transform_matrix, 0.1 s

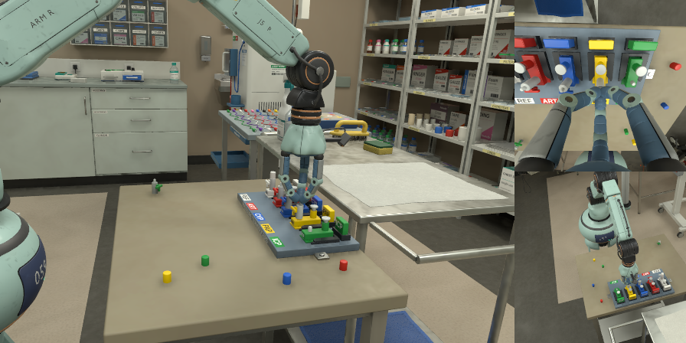R 575 16 86, -1 -1 -100, -48 -88 1, 0, tips 0 -7 148, 7 4 148, -7 4 148. Base. Camera 262 -757 374, 26 92 -28, 96 -26 4
matrix: 0.876 -0.481 -0.008 0.575 -0.481 -0.876 -0.008 0.016 -0.003 0.011 -1.000 0.086; gripper: 0.000; thumb: 0.000 -0.007 0.148; index: 0.007 0.004 0.148; middle: -0.007 0.004 0.148
base: 0.000 0.000 0.000

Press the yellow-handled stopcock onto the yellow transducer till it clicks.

matrix: 0.876 -0.481 -0.008 0.575 -0.481 -0.876 -0.008 0.016 -0.004 0.011 -1.000 0.077; thumb: 0.000 -0.001 0.145; index: 0.000 0.000 0.144; middle: -0.001 0.001 0.144
